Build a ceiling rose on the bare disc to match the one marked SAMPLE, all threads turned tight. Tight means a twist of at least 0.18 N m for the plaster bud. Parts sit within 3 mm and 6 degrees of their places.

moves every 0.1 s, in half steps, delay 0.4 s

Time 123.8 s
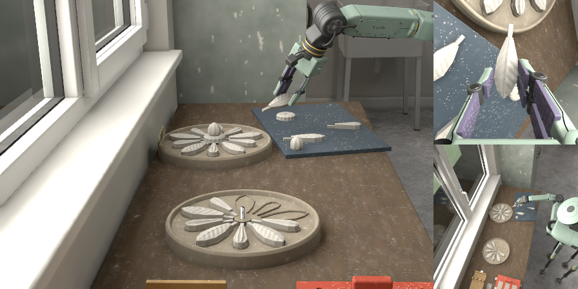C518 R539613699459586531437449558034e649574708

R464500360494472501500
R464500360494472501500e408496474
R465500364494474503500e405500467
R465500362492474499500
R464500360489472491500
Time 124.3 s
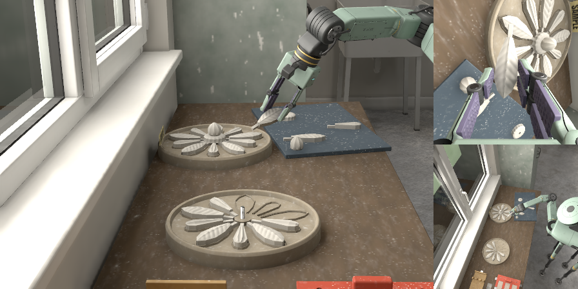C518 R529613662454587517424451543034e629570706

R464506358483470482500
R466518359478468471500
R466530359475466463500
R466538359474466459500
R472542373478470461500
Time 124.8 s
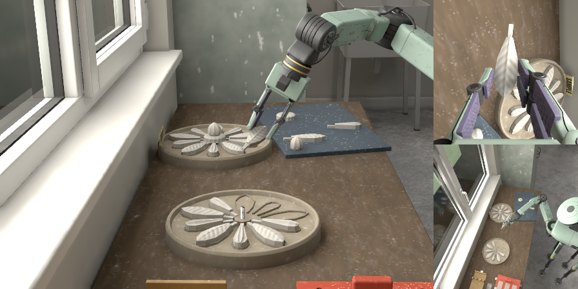C518 R519613625453588500415455526034e603569696

R480542396481474466500
R484534431487480476500
R491520467492488489500
R497508490497496496500
R500502500
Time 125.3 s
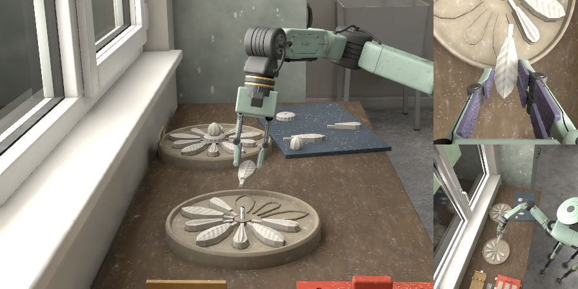C518 R511621589488595472401489505034e574579675

hold
hold
hold
R500512500498500500500
R500522500496500499500
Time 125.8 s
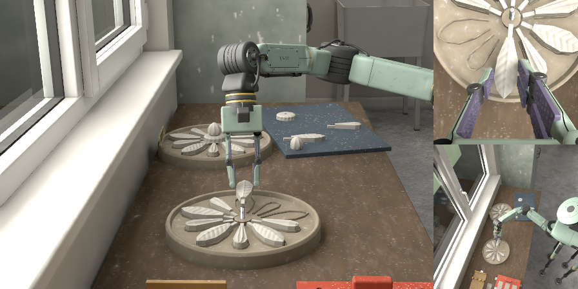C518 R509626580502594466400500496034e567585666

R500526502
R500520502
R500514500
R500510500
R498506500
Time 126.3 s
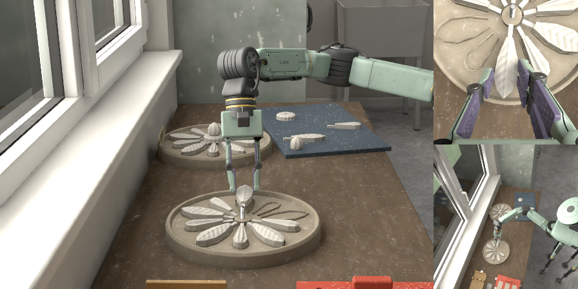C518 R509629580502593464400501496034e567587667

hold
R500500500
hold
R500500500500500500510
hold
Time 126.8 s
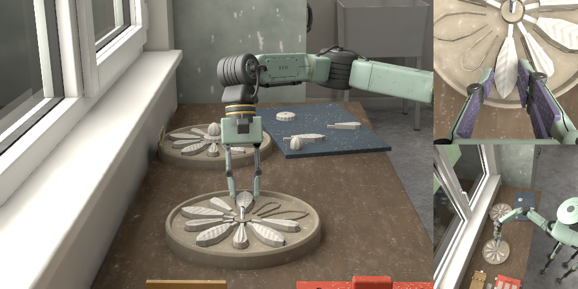C518 R508632580502593464400501496034e567589668

hold
hold
R500498500
R500488502
R501474506502502502500
R502458530508514513500
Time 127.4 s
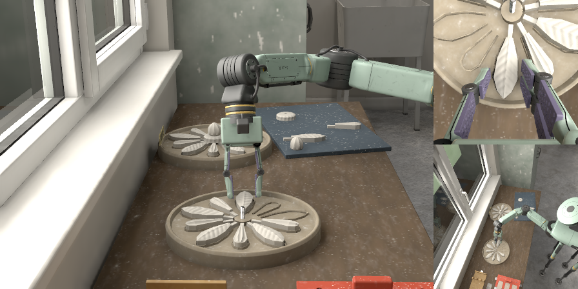C518 R508632580502593464400501496045e567589668

R505446562513526524495
R512440603519536538500e576438582
R519442635522544545500
R527454650524546545500
R535466653522546539500
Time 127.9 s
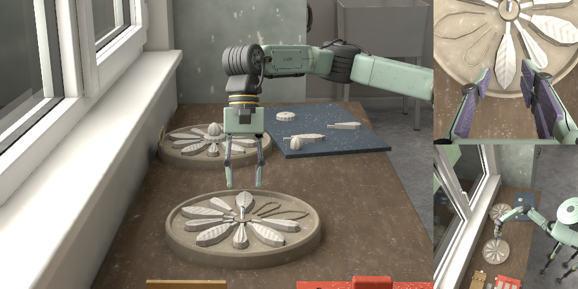C518 R509625584495595468400495502045e569585669

R545482651513544524500
R552494654508542511500
R557500650502540502500e615506555
R567502646500540498500e615512547
R572502641497540496500e618514538
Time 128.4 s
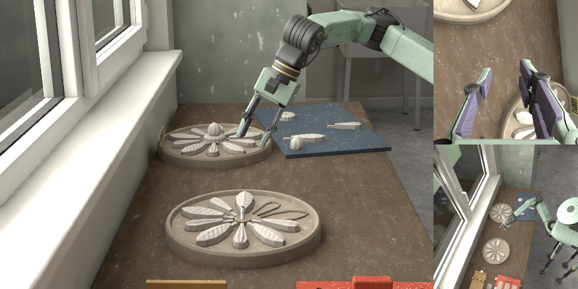C518 R516613620452588497417456535040e596569692

R578502639499540496500e621512528
R583500632499540496500
R588502627497540496500
R592502623495540495500
R595504616489538493500
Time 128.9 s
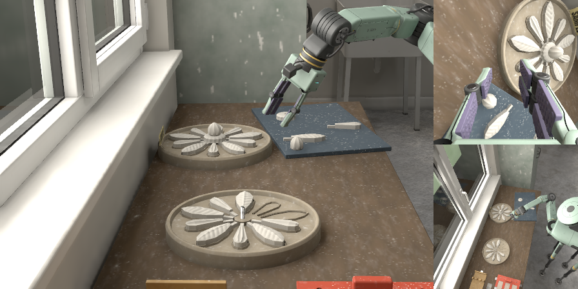C518 R533613658453587515436454561040e628569705

R598512610479536491500
R603524603466536491500
R604540595461534493500
R601550585459532498500
R588554571460530502500
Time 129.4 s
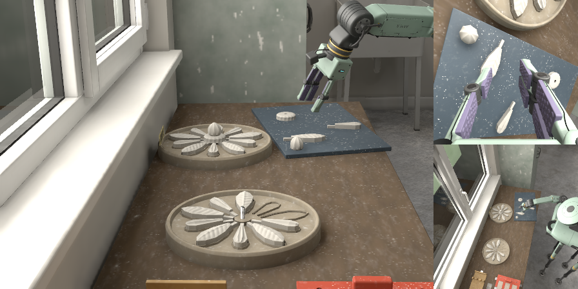C518 R558613690463589525460460583040e660574707

R568548551466526505500
R540534529480516503500
R518518512490508501500
R502506502
hold
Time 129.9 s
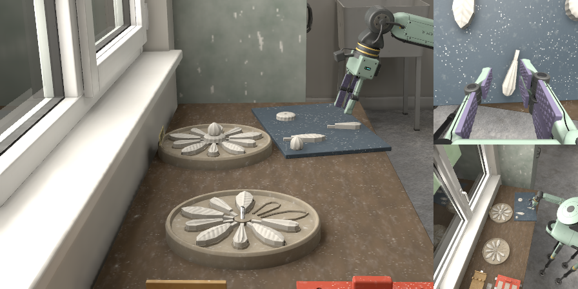C518 R583624712468595502486494599040e687591701

hold
R500500500
R500502500
R502512502
R502524502
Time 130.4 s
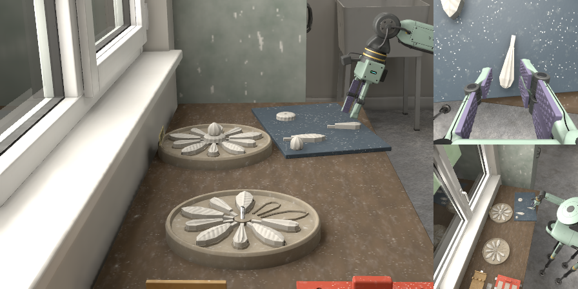C518 R587628714467594497492500600040e692597698

R502526502
R502522502
R502516500
R500512500
hold
hold
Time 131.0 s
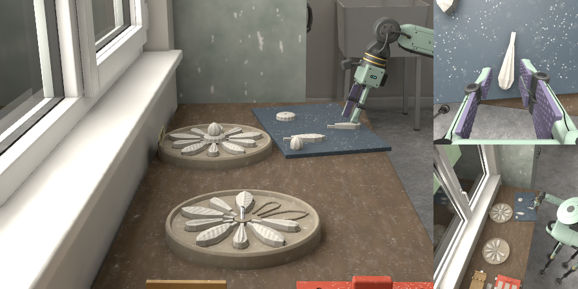C518 R587632714467594497492500600040e693599698

R500500500500500500478
hold
hold
hold
hold
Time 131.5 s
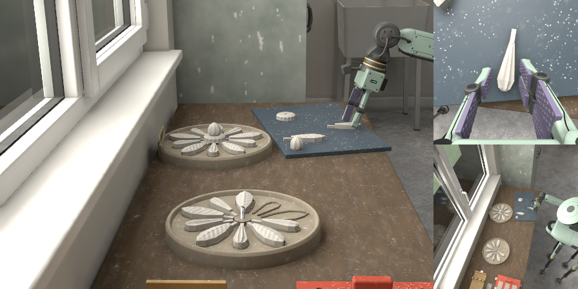C518 R587634715467594497492500600040e693600697

hold
hold
hold
R500486500502500500490
R496470499504498499500
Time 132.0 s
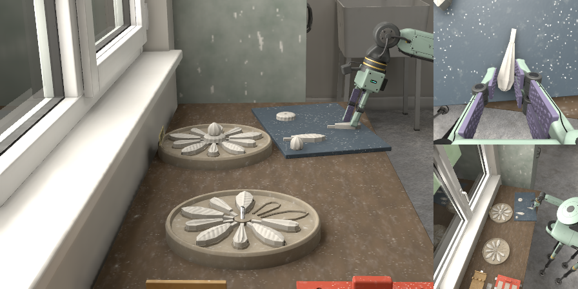C518 R587634715467594497492500600025e693600697

R482454488510496499500
R462444477520492497500
R433438457532488496500
R411438440540486498500
R398444419543484502500
R399458413537482507500e398432520
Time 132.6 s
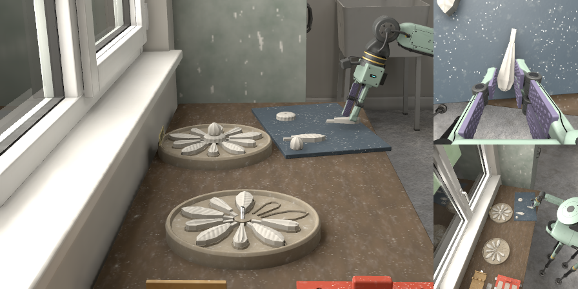C518 R586629714467594500490497599025e691596698

R402476406523480509500e396458518
R403488396509476509500
R410496387501476508500
R417500384497476506500
R423500379495474505500
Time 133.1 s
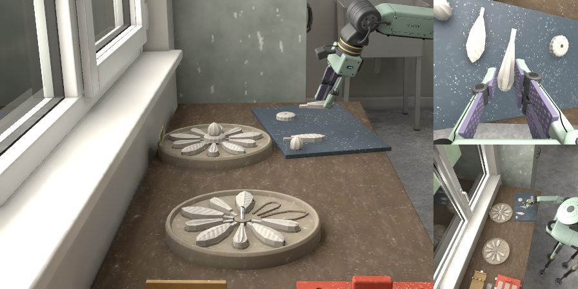C518 R564614697466590527478465591024e670576705

R428500375492474503500
R434500370492474503500
R439500363492474503500
R449500362492474503500
R457500361492476501500
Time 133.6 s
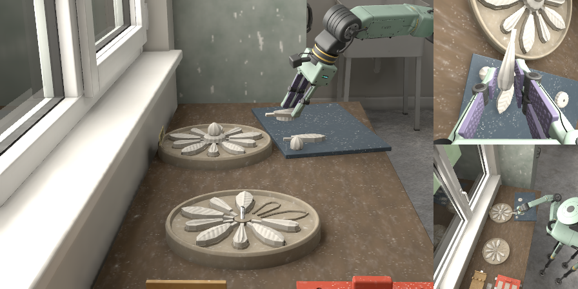C518 R540613668456587521462460583024e641569707

R466502357490474497500
R472504353485474492500
R481516347482472484500
R489526346481470476500e395536438
R498536351480470474500
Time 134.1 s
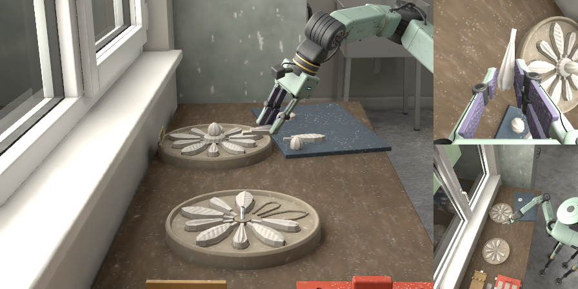C518 R525613632452587505444464575024e611566699

R505544358482472474500
R510544382487476478500
R511540408492480483500
R507526449495488491500
R503514481497494496500
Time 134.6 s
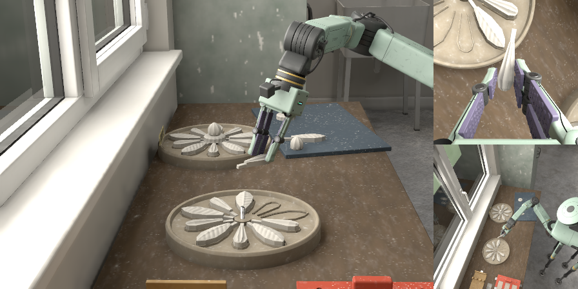C518 R520618593468593481423485562024e584571683

R502504498498498498500
R500502502
hold
hold
R500510500
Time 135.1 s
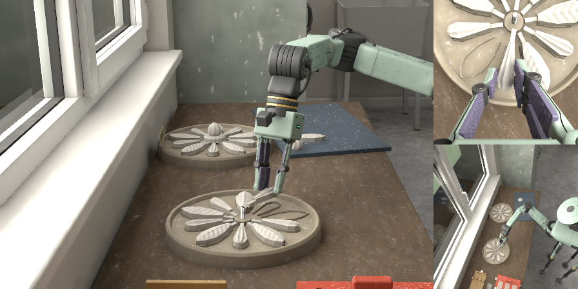C518 R522626573483594472413500550024e572578671

R500520500
R500524500
R500522500
R500516500498500500500
R500510500
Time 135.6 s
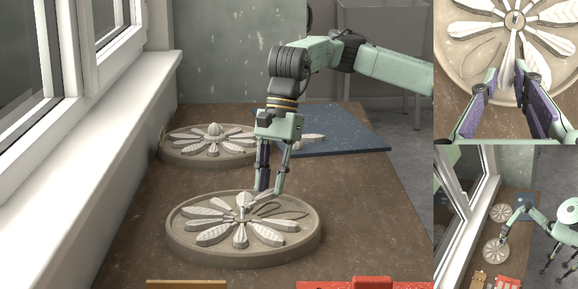C518 R522627573483594471413500550024e572579671

hold
hold
hold
R500500500500500500510
hold
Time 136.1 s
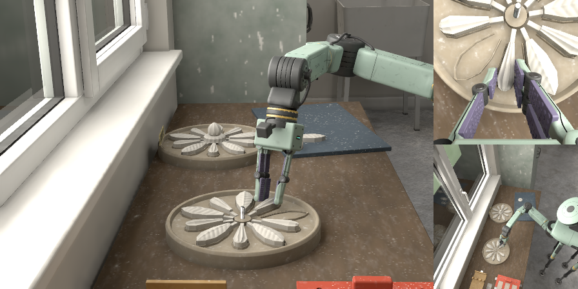C518 R522632573483594470413500550024e572581672

hold
hold
R500494500
R500482502
R500466514502504502515
R501454536503512508500
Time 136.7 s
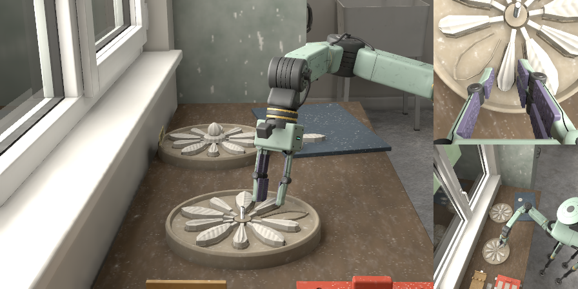C518 R522632573483594470413500550035e572581672

R505446568506522515500
R509444606511530523500
R514450631514534526500e593452576
R520458643516536528500e605460576
R524470648515536522500
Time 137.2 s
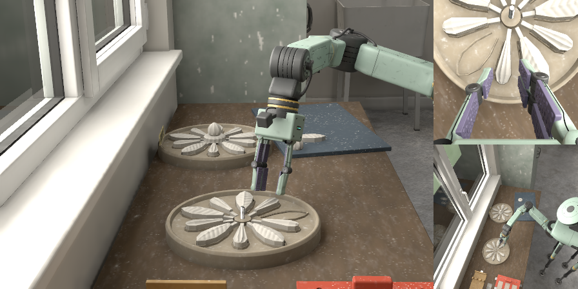C518 R522626576480594472415498553040e574577674

R528484647512534514500
R533494649509534507500
R536500644504532499500
R540502642501532496500
R546504641499532492500
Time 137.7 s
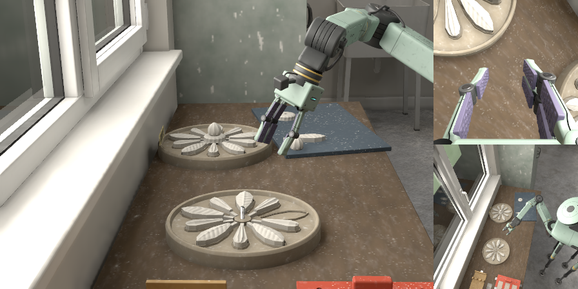C518 R526614609454589493437474574050e599566692

R549510637492530487500
R551522636484530484500
R555536636478528485500
R556546630476528487500
R552550612477526491500
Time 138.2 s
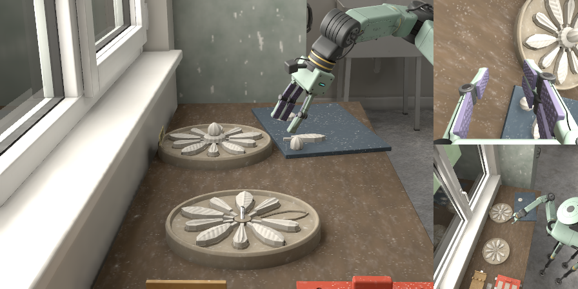C518 R537613647454588509462471588050e629568705

R542548587479522495500e571562502
R530538558483516496500
R516522528492510497500
R503510508
hold
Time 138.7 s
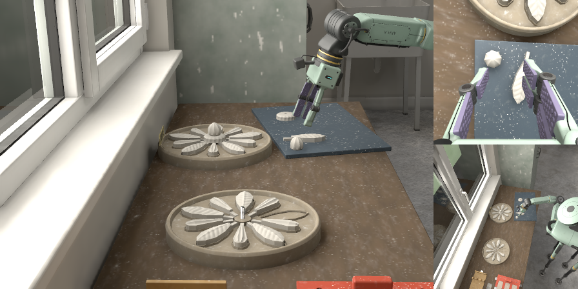C518 R551622680465594501483492598050e656583709

hold
hold
R502502502
R503506504
R501514506
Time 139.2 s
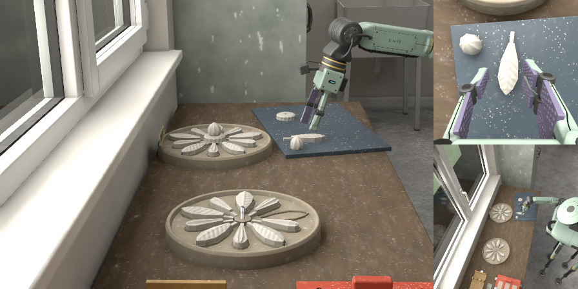C518 R555628688467594497491500600050e662590709

R501520504
R500522502
R500518500
R500514500
R500510500
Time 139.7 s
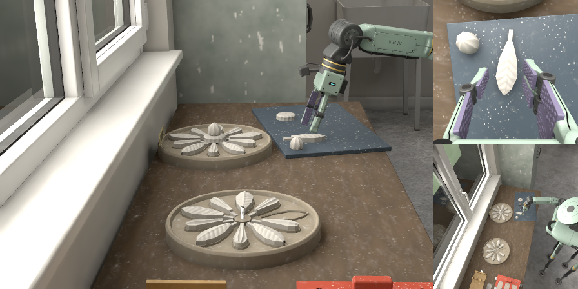C518 R556630689467594497491500600050e662590709

R500508500
hold
hold
R500500500500500500478
hold
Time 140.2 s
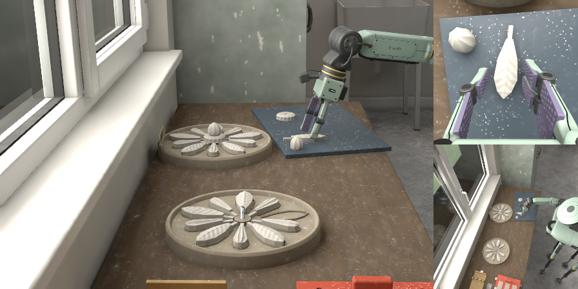C518 R556634689467594497491500600050e663592709

hold
hold
hold
hold
hold
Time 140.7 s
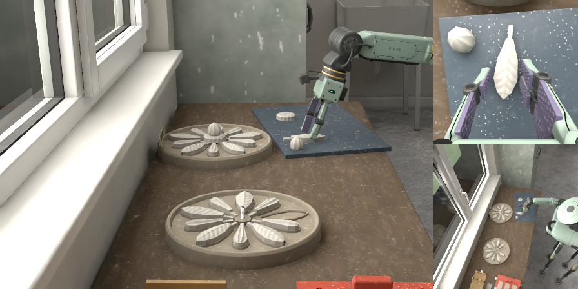C518 R556634689467594497491500600039e663593709

R500500500500500500490
hold
hold
hold
hold
R500486500
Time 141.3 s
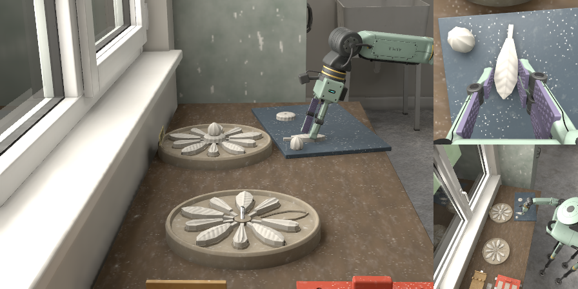C518 R556634689467594497491500600035e663593709

R497468494502500502500
R487448476508498503500
R473438449517498504500
R456432413523498507500
R446436384524496513500
R443448367518494516500
R446464360510492515500
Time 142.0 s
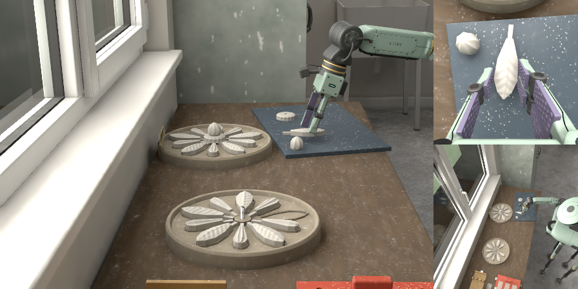C518 R555628687466594499490498599035e662589709

R451480353498490512500
R455494349489488510500e385480471
R463500350485488506500e388490467
R466500345484488502500e381496458
R475500346484486500500e372524451
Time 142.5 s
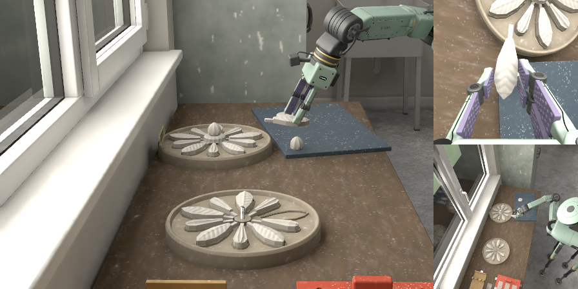C518 R541614658457589514488479597035e637569706

R480502339483486496500e370526439
R486512342485488492500
R493520344488488488500
R498532343492488485500
R505542346498490484500
